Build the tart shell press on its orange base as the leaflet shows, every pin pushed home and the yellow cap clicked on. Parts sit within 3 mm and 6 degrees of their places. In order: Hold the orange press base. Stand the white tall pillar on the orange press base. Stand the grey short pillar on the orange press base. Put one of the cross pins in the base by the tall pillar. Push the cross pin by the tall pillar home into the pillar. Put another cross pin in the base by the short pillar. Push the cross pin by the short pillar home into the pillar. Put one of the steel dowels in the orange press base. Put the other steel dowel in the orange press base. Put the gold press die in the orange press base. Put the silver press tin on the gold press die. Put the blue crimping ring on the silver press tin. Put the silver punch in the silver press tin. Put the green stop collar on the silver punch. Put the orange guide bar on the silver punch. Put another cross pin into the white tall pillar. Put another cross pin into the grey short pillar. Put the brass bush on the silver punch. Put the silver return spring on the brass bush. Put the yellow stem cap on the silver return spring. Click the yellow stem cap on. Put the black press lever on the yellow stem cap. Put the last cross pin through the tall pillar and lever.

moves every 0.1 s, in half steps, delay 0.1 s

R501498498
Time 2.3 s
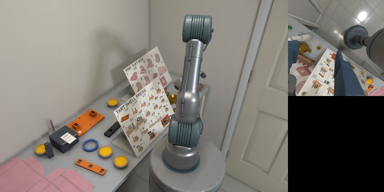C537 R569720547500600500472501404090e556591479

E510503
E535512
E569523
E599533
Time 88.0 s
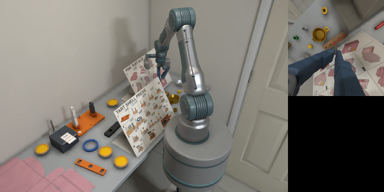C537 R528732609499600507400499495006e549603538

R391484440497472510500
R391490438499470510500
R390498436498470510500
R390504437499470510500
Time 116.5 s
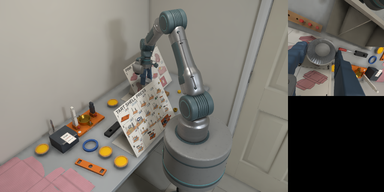C537 R500728587490597478452476416076e539605537

R401484425498490501500
R401488426496486502500
R400492428497484504500
R399496428499482503500
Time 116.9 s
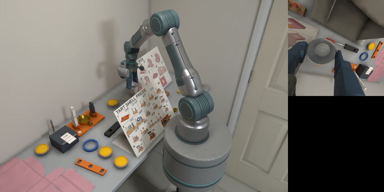C537 R478726571492597476459475412076e529604529

R398500431499478503500
R397504431500476504500
R397508434499472504500
R397510434501468504500
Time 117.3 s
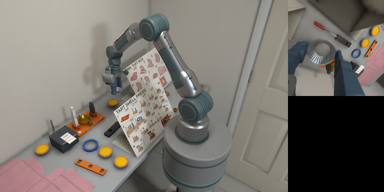C537 R453727555496597474478474406076e514608522

R397516438503462503500
R397520442503456504500
R397530449504450504500
R402542456504446504500
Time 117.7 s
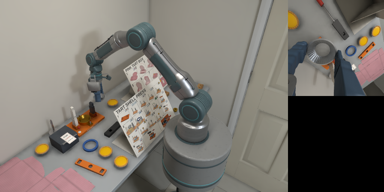C537 R433731544501597476505476403076e503615519

R415562467506448503500
R429580479505458503500
R453594490503476503500
R475594499501492503500
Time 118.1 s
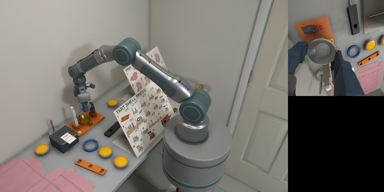C537 R415745538508598481538479410076e487633516

R492572503
R501546503
R504520502
hold
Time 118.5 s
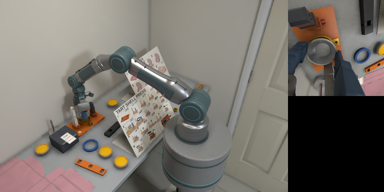C537 R413760538508598481539479410076e481644517

hold
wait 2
R501510498
R501522498
R503526499
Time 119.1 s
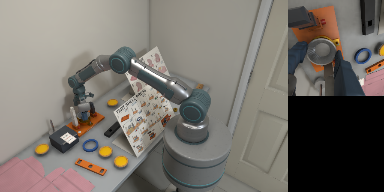C537 R413762538508598481539479410076e480647518

R503520499500500500512
R503510499
hold
hold
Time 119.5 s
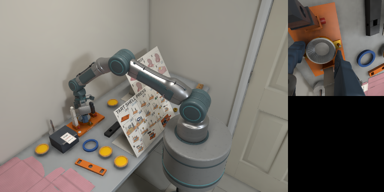C537 R413765538508598481539480410088e479648518

R501494498
R503486499
R503474497500500500460
R515450491502500501460
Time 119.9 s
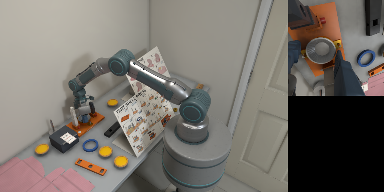C537 R413765538508598481539479410088e480648518

R528426481501498503460
R543406466505486509460
R552404451511472514463
R553418426513458511500
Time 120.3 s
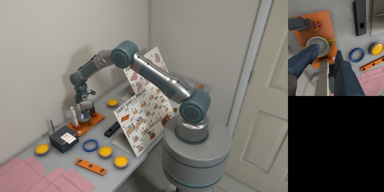C537 R420748534504599485546484413038e490625511

R547440407510444503500
R536470391505438493500
R527498386501436490500
R524538396496442487500
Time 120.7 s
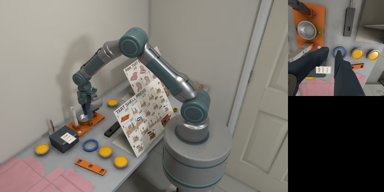C537 R428738516506600492574491433022e495614500

R527572414495450486500
R526594441496464489500
R524596465497476493500
R520572484497486497500
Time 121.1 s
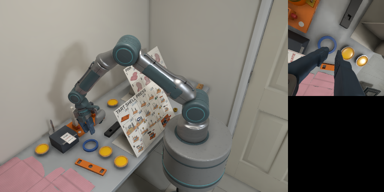C537 R433752498517598495592482465022e487620491

R515544495497492499500
R508518500
hold
hold
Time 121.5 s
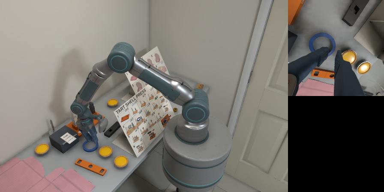C537 R436763496520598495594480472022e483627490

R502498499
hold
hold
R502496501
R503496503
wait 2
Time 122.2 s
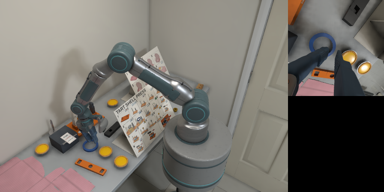C537 R436763496520598495594480472022e483627490

hold
R504510501
R508522500
R510534499
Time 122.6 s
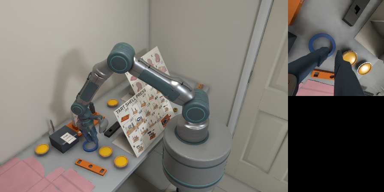C537 R436765496520598495594480472022e482627491

R510540499
R510538499
R508534500
R506524498
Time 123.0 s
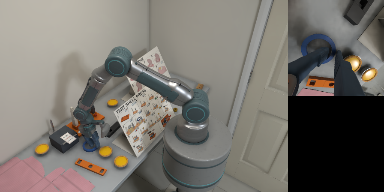C537 R438774496520598495594480472022e479632491

R502516499500500500478
hold
R502500501
hold
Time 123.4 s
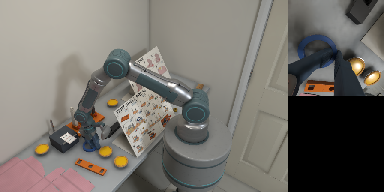C537 R438777495520598495594480472012e478635491

R504498501
R504490501
R504482507501496498500
R509470531505486494500
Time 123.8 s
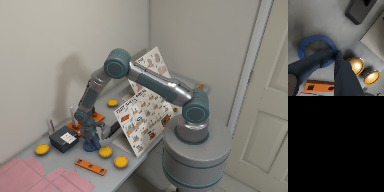C537 R438776496520598495594479472012e478635491

R515462560507480490500
R520452588506480492500
R515448603503482495500
R505448611498488502500
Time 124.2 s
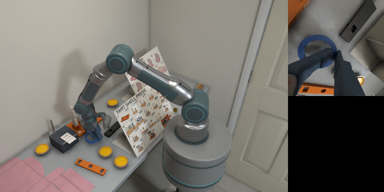C537 R441767510526597501596475484012e481631495

R491454612495494507500
R467468609495498509500
R445486599497500506500
R431506580498500504500
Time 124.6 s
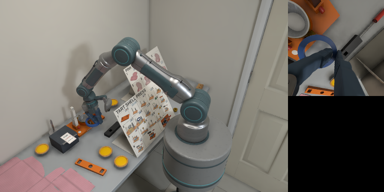C537 R435759536521598498597478489012e485632511

R427516563
R442518539
R464512520
R485504506
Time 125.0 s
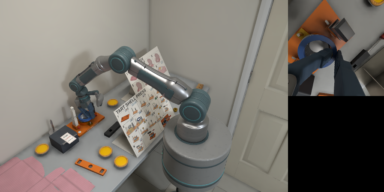C537 R422763547521598498597479489012e480645516

hold
hold
hold
R500498498
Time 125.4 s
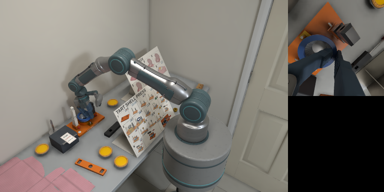C537 R421763547520598498597480489012e480646516

R500500498
R500504498
R500506498
R500508500
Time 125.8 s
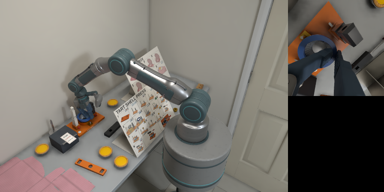C537 R421765547520598498597479489012e479647516

R502508498
R504504498
R504500498500500500510
R502498498500500500507
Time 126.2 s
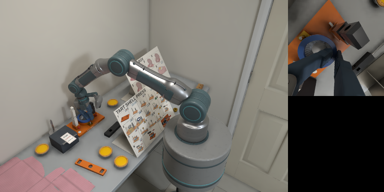C537 R421766547520598498597479489012e479648517

hold
R502496498
R504492498
R504484498
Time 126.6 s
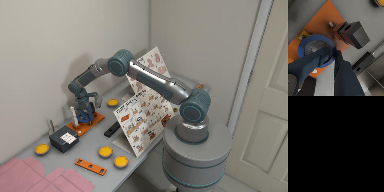C537 R421766547521598498597479489019e479648516

R498468500500500502509
R488444503502498504500
R473422507505494508500
R459404508509488513500
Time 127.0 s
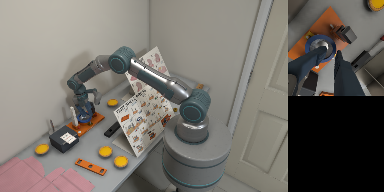C537 R419758547519598500598481490028e480644516

R446396507516480521500
R438394498524472528500
R426404486529464529500
R417414472533460527500
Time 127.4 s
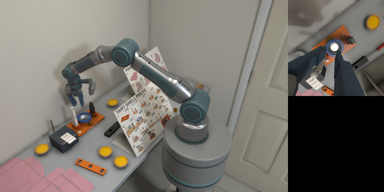C537 R404733547497598518600501510028e486628507

R410442455534460521500
R409472437532460513500
R419510424528466504500
R430536417525474501500
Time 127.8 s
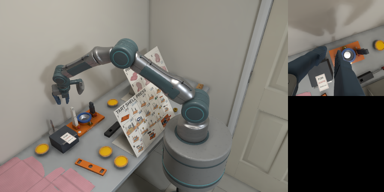C537 R387726537481592535593506536028e485626498

R443552420519482501500
R454556427514490502500
R466550443510494503500
R479536462
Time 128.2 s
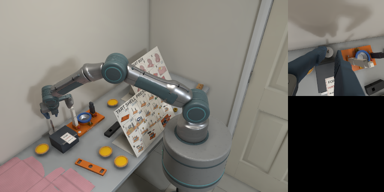C537 R375738520476587544588500547028e476637486

R492518480
hold
hold
hold
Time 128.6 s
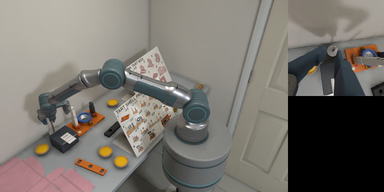C537 R372742516476586545588500548028e473643483

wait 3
R504496502
hold
R504496502
hold
hold
R501510507
R498522512
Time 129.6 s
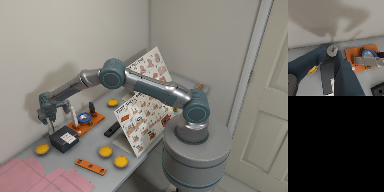C537 R372741517475586545588500548028e473643483

R494534520
R491538520498500499500
R491538520
R493534517500500500500
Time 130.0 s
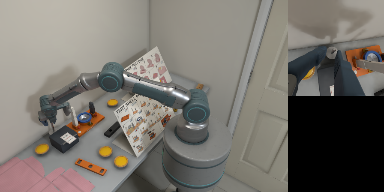C537 R371748520476586544588500547028e471649485

R495524513
R496512507502500501472
R500504504
hold
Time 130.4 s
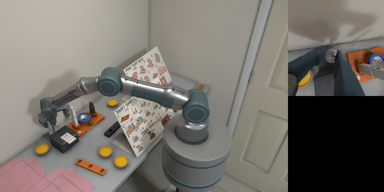C537 R369755523476586544588500547027e469656487

hold
hold
R504486502
R504472500501502503500
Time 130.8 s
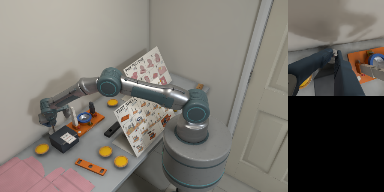C537 R369755523476586545588500547011e469655487

R508446502503504504500
R516420504503508506500
R528398507505512507500
R539386512507514508500
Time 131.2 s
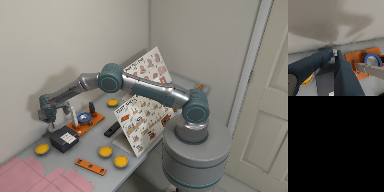C537 R370745524475585547589501545011e471648486

R544382520507516508500
R547386528505520509500
R554396543503526510500
R561412559501532509500
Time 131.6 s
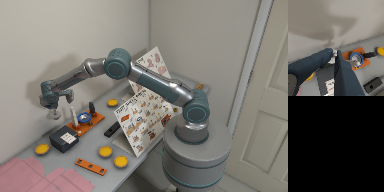C537 R380719528476581554595506532011e483626486

R569444579500540508500
R572478589497548506500
R574516586494554502500
R574546566490560500500
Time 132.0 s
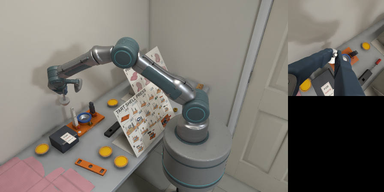C537 R394710545490581558599512500011e487622493

R569570533490562497500
R562582501488560493500
R547590483488552492500
R533590477489542492500
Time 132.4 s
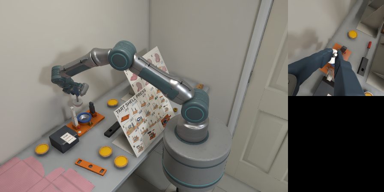C537 R407723551515585551592508461011e482630498

R519568484494528494500
R509542492496514498500
R505516496
hold
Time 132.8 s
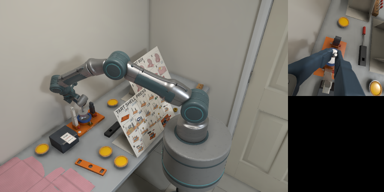C537 R411739548529586541581501441011e476643501

R503494500500500500500
hold
hold
hold
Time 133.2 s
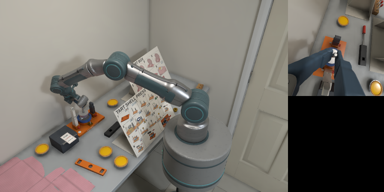C537 R411740548529587540580500440011e476643501

hold
R502496496
hold
hold
hold
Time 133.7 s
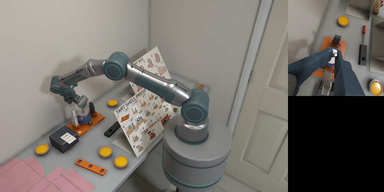C537 R411740548529587540580500441011e476643501

R503506498
R503516498
R503528498
R504534499
R504528499
